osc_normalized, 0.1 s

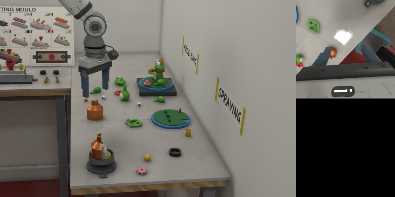R 526 -109 169, 0 -1 -100, -86 -51 0, 83. Camera 186 -1394 732, 35 84 -41, 93 -36 4

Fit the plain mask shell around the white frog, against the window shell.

[0.040, 0.151, -0.050, 0.000, 0.002, -0.152, -0.51]
